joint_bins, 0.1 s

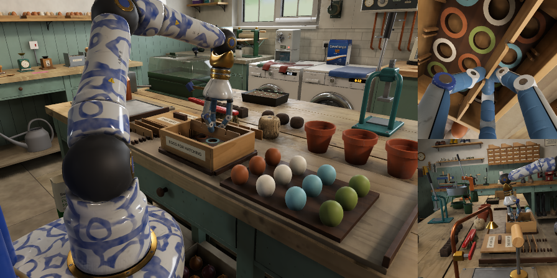R joints -38 42 -59 86 36 82 -6, 523 22 84, -16 5 -99, 93 -31 -17, 0, tips 0 -11 146, 5 4 146, -6 4 145. Torso joints 485. Base. Camera -247 -370 386, 82 44 -36, 46 -89 -2

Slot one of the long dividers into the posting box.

117 122 121 141 129 113 127 0 128 128 128 128 128 128 128 128 128 128 128 128 128
